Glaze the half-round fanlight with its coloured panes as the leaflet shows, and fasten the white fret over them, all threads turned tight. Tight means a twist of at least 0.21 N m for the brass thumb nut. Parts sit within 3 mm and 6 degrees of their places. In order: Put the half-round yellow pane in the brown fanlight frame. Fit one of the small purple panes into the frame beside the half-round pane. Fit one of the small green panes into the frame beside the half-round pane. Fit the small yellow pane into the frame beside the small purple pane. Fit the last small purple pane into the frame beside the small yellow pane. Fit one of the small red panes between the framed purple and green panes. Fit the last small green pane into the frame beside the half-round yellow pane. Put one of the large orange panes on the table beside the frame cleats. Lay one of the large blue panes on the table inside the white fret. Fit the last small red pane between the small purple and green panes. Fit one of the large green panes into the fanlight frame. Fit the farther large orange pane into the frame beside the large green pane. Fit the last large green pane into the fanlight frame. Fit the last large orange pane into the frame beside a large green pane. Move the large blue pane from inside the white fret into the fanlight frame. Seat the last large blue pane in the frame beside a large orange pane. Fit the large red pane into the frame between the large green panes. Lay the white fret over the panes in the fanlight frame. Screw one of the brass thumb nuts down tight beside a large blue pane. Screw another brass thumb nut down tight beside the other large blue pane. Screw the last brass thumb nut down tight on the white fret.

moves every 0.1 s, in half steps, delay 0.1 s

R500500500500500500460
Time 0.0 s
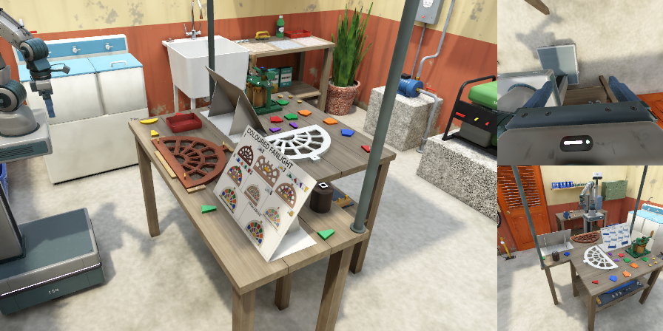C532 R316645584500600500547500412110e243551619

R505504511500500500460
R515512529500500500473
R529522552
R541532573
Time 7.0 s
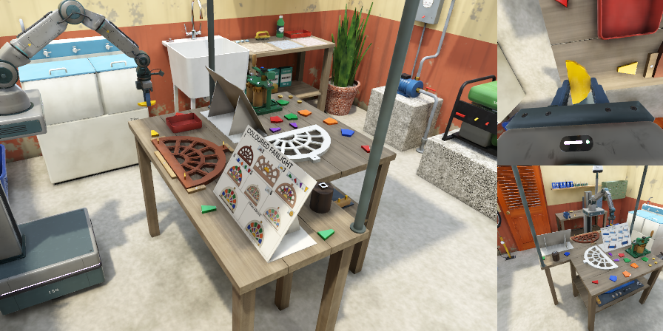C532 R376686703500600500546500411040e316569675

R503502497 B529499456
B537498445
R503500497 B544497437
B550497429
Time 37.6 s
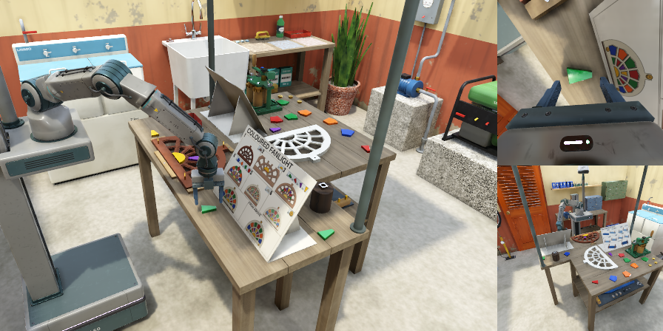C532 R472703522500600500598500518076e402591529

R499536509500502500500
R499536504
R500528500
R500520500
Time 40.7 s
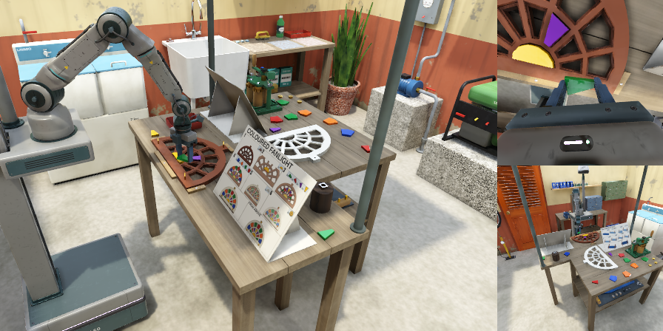C532 R439693586500600500571500430053e394559576

R449498599500542500500
R448500602500540500500
R446502602500538500500
R450506597500536500500
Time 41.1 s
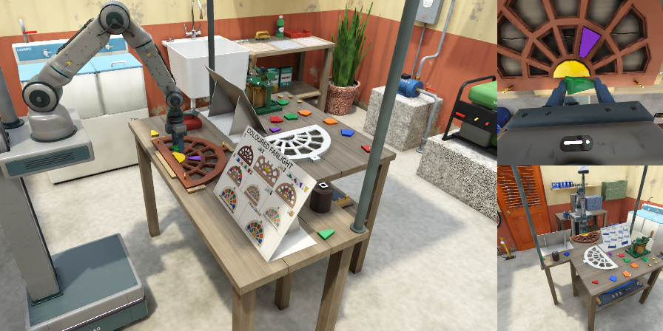C532 R429693606500600500548500412053e389557593

R453514592500530500500
R461524577502524499500
R468532560502518501500
R480538537501510502500
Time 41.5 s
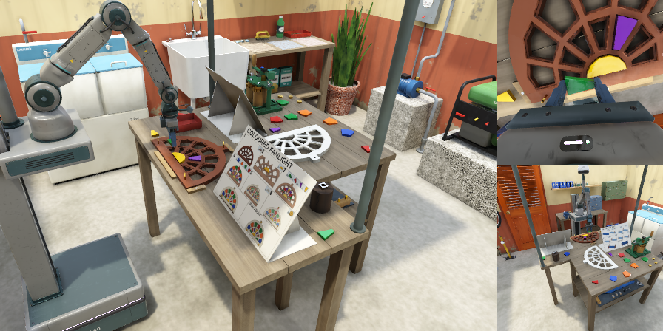C532 R420698622500600500531500405053e385559606

R490538522500504500500
R497524509
R499508502
hold
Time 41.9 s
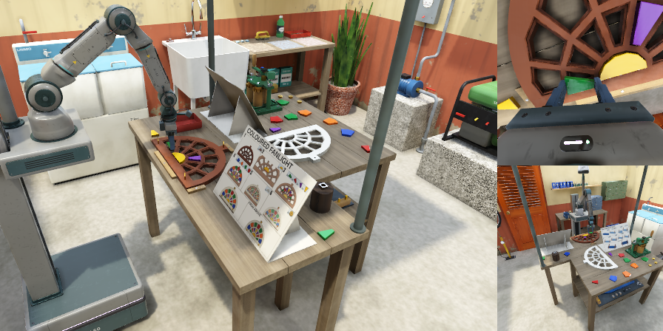C532 R419703625500600500530500404053e387563610

R499500498500502500500
hold
hold
R500500500
R500504500
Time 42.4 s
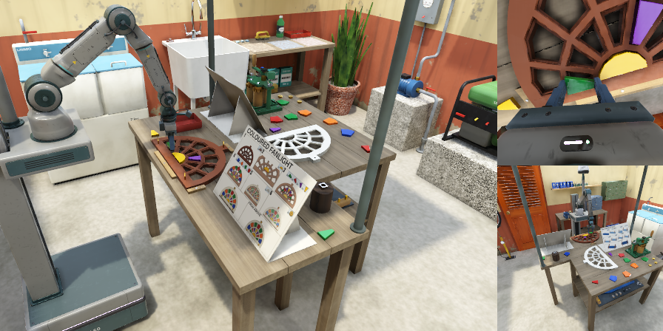C532 R419703625500600500529500404053e387563610

R502510501
R502512499
R502512499
R500510500
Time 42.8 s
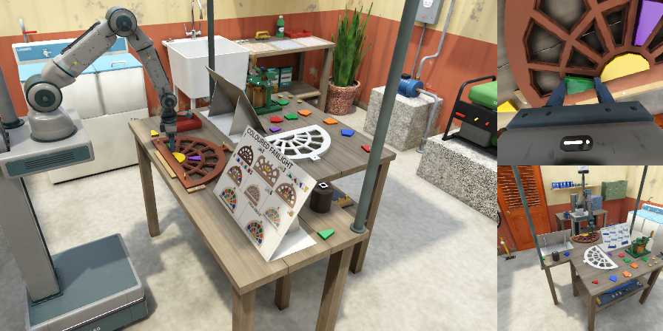C532 R419705625500600500529500404053e388565610

R500512500
R500512500
R500510500
R500506500500500500510
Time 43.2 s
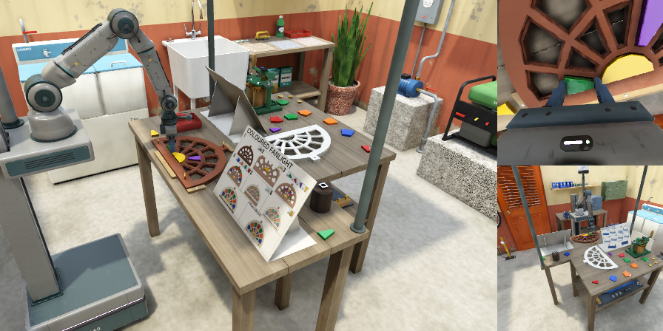C532 R419707625500600500529500404053e389566611

R500502500500500500505
hold
hold
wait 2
R499480502
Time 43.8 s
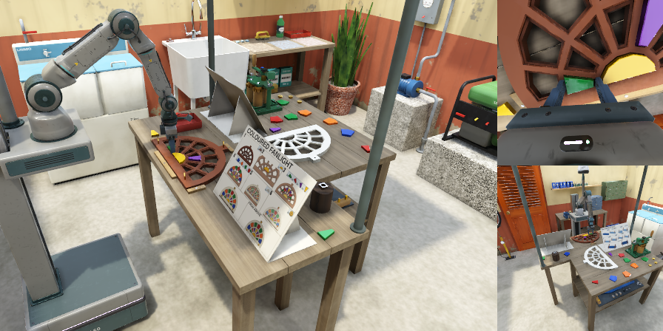C532 R419708625500600500529500404058e389567611

R496458507
R481438527500498500500
R463436549500494500518
R445448580500490500500
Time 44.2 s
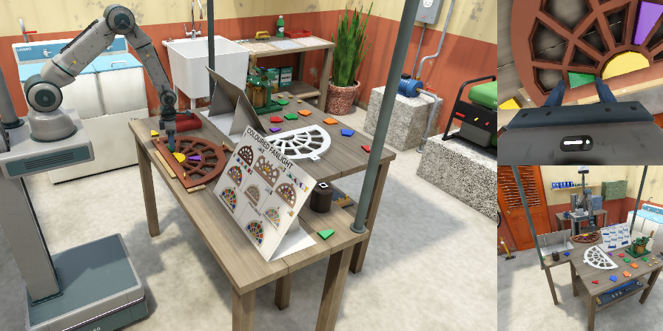C532 R417699628500600500530500404058e382559612

R434468598500488500500
R428488606500488500500
R428498606500486500500
R429504601500486500500
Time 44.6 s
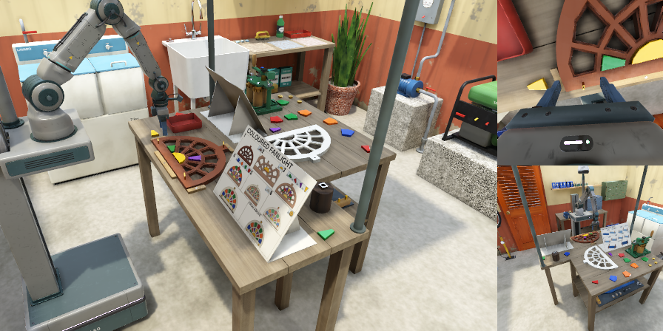C532 R404693647500600500537500407076e370557623

R433510596500488500500
R441522581500492500500
R454532567500494500500
R470540545
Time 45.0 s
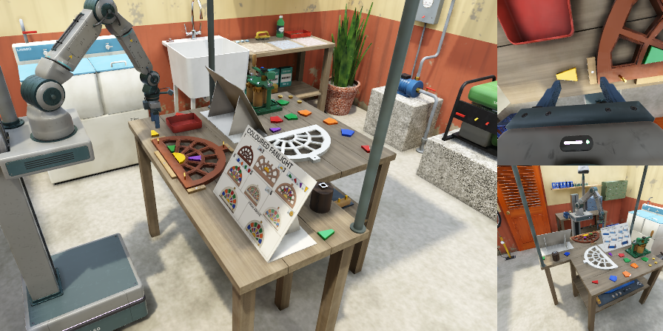C532 R391696665500600499544499410076e362561634

R483542526502498501500
R495530510502498501500
hold
hold
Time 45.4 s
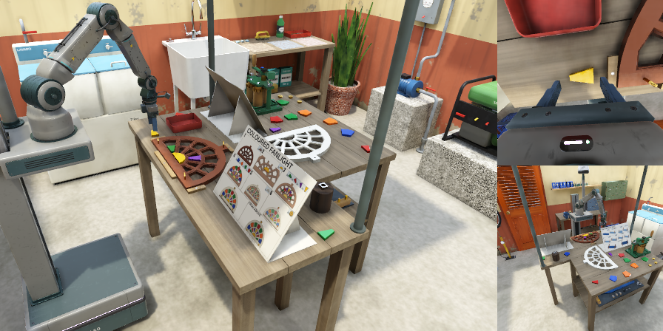C532 R388703670500600500546500411076e362566638

hold
hold
R499512498
R501526496
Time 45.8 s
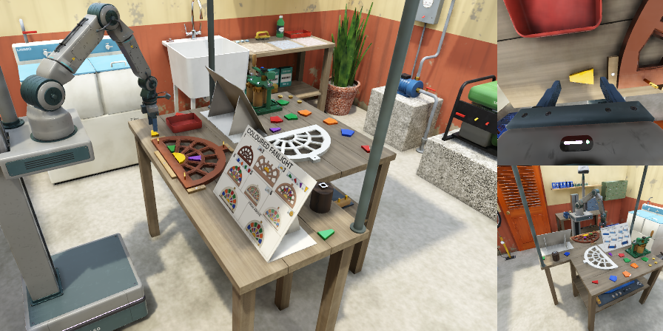C532 R388704670500600500546500411076e363566638

R501534496
R501530498
R500524500
R500518500
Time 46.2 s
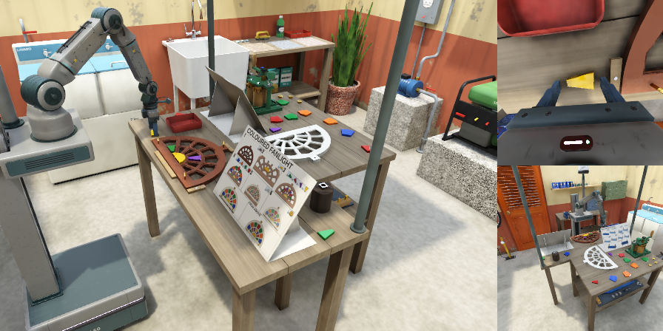C532 R388710670500600500546500411076e365571640

R500510500
hold
hold
R500500500500500500466
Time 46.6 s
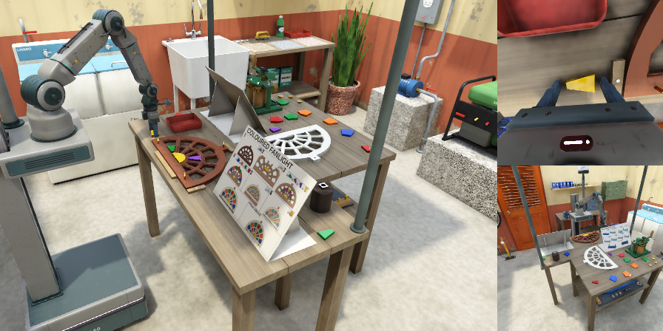C532 R388711670500600500546500411076e365572640

hold
hold
hold
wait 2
R501476498500498500500
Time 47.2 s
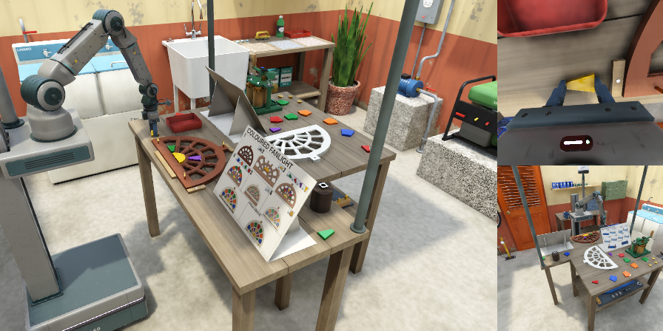C532 R388711670500600500546500411053e365572641

R505452494500496500500
R516430483499484498500
R530426468499472498500
R550436451498460501500
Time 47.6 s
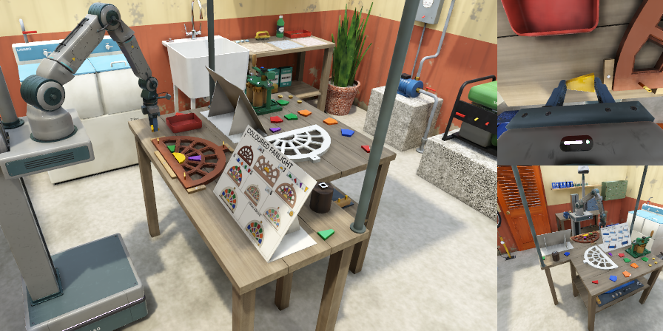C532 R391699667501600500555500417053e364563634

R565456438498452501500
R569476431498446501500
R569488431500444500500
R567496433500444500500
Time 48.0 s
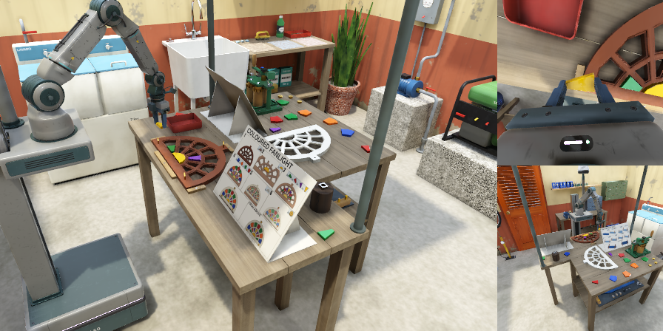C532 R402693656500600500578500438053e371558623

R567500433500444500500
R566500436500442500500
R565500434499442498500
R565500434498442499500
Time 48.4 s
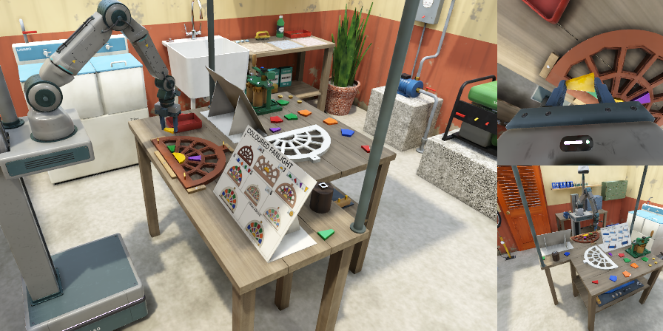C532 R417693641500600500598500479053e385559607

R565500434498442501500
R567500433500442500500
R569502431500446500500
R567508431500450500500
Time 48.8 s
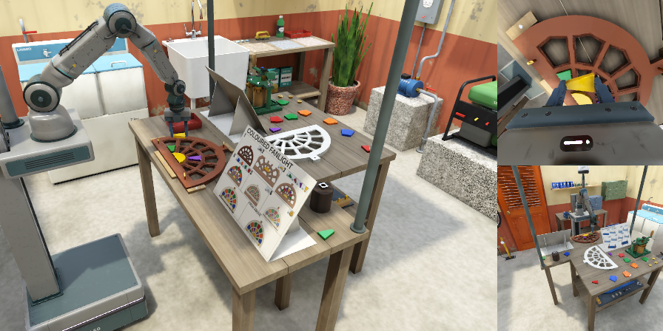C532 R431693627500600500598500519053e393562593

R564514436500456500500
R554524446500464500500
R545530455499472498500
R529538472499482498500
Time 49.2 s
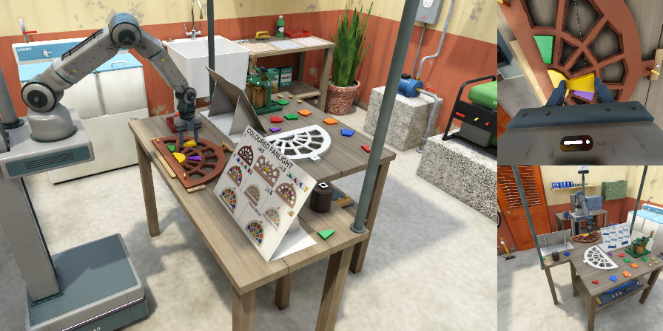C532 R442697616500600500590500545053e400568582

R516538485499490498500
R506524494
R501508498
R500500500500500500500
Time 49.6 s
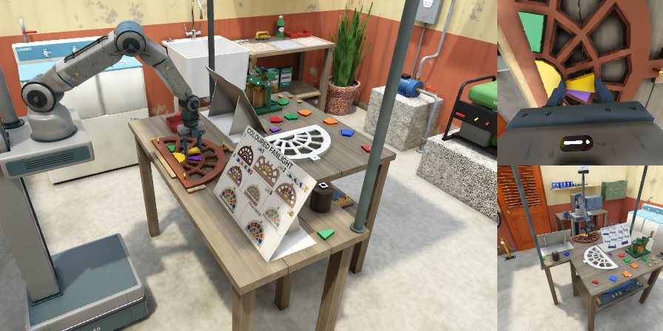C532 R445703614501600500587499549053e403573581

hold
hold
hold
R499502504
R499504509
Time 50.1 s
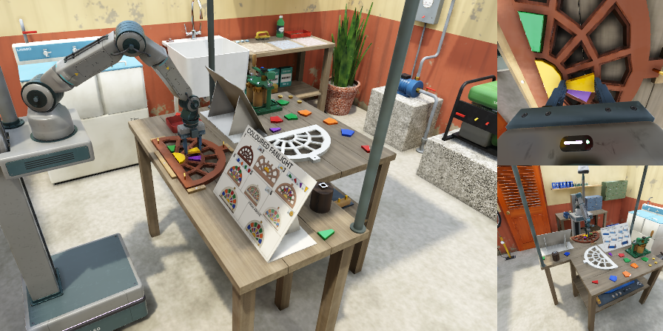C532 R444703614500600500587500549053e403573581

R499506509500498500500
R500508506
R501510504
R501512502
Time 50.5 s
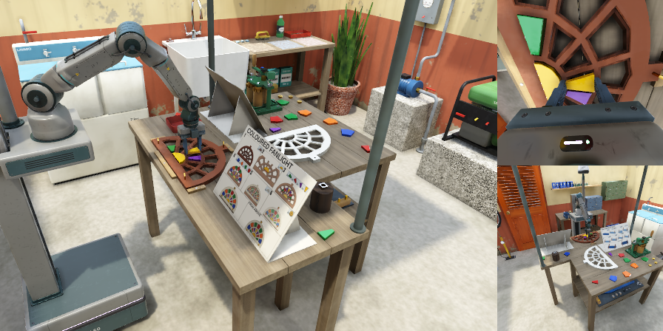C532 R444704615500600500587500549053e403574582

R500512500
R500512500
R500512500
R500510500
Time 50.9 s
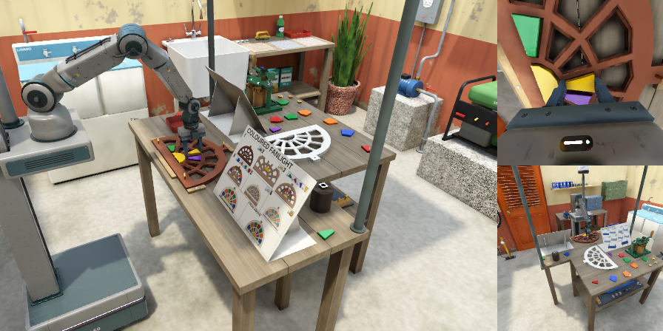C532 R444706616500600500587500549053e404576583

R499506498500500500510
R500506500500500500506
R500504500
R500500500500500500500
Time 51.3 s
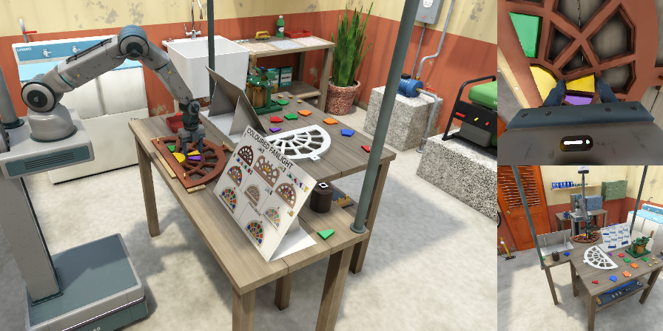C532 R444708616500600500587500550059e405577583

hold
hold
hold
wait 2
R500478500
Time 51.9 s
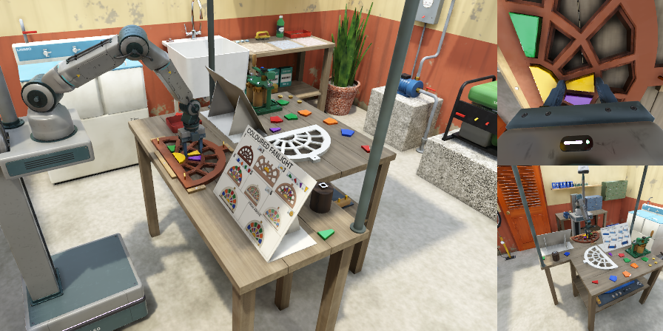C532 R444708616500600500587500550059e405577583

R501452502
R502422508
R507404515500500500517
R512388526500502500500
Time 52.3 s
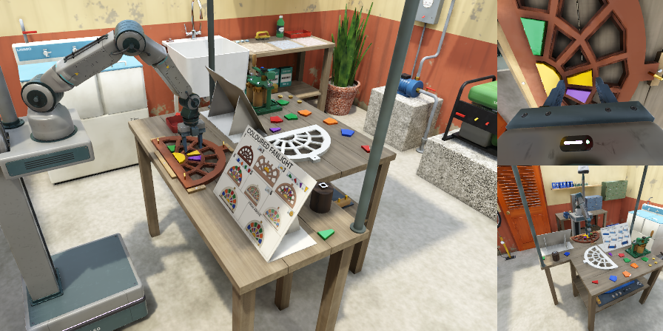C532 R445697617500600500587500550059e400568581

R517380535
R519376542
R522378544501502502500
R523380547
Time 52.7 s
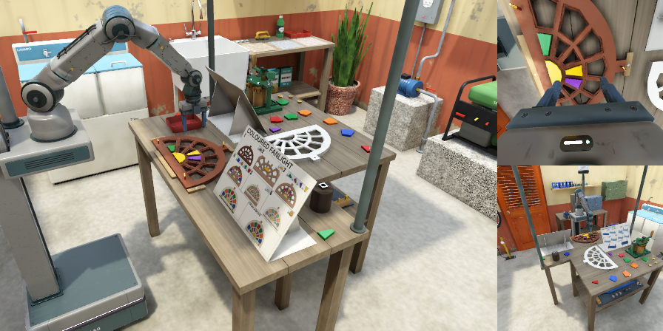C532 R448672624501600500587499549076e393558581

R523380547500502500500
R523380547500502500500
R520382546500502500500
R521392542
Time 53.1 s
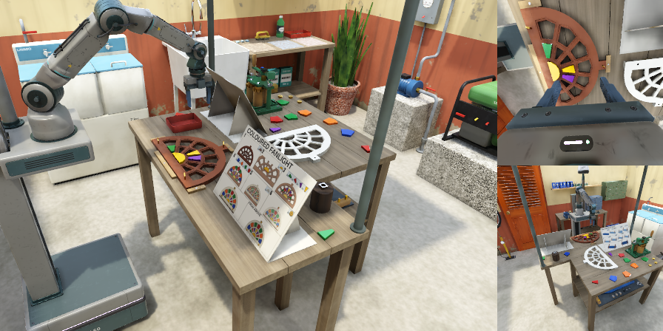C532 R453648633500600500588500547076e388554584

R518402538500502500500
R516416533
R513432527
R509462516
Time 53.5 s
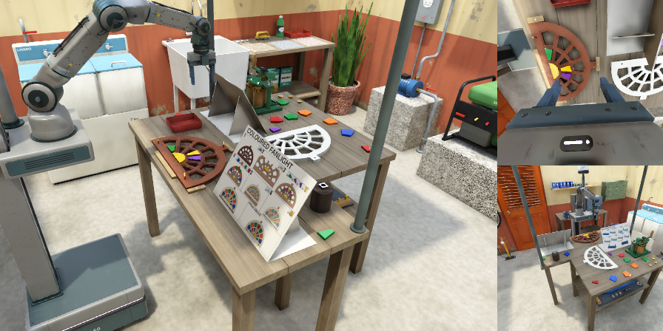C532 R457630640500600500589500546076e387554588

hold
R500500500
R499500498
hold
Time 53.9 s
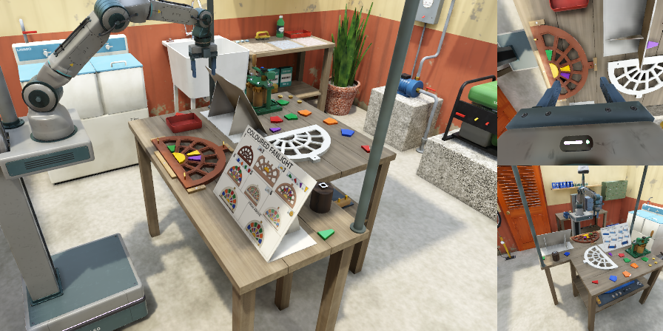C532 R458625642500600500589500546076e388554589

B505500500
B514500500
B526500499
B536500499
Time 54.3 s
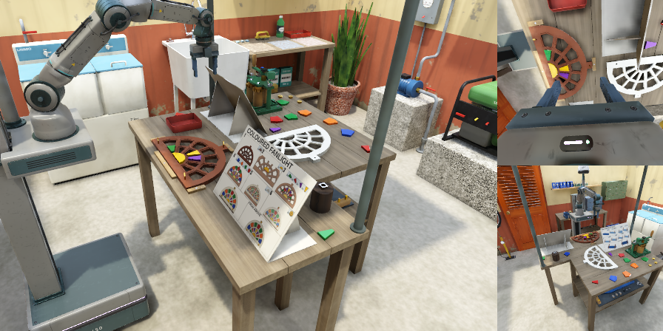C532 R460625643501600500589499546076e389554591

B546500499
B554500499
B561500499
B566500498
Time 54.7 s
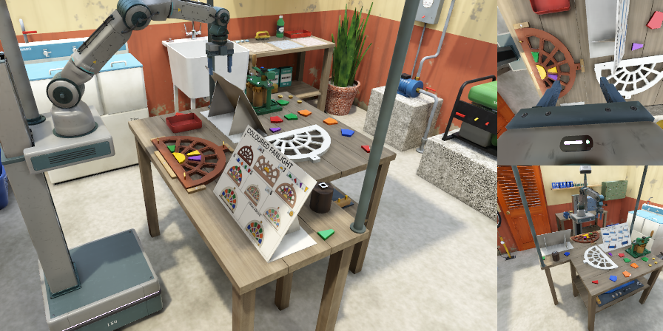C532 R477625653500600500589500546076e404554599

B570500498
B573500498
B573500498
B572500498
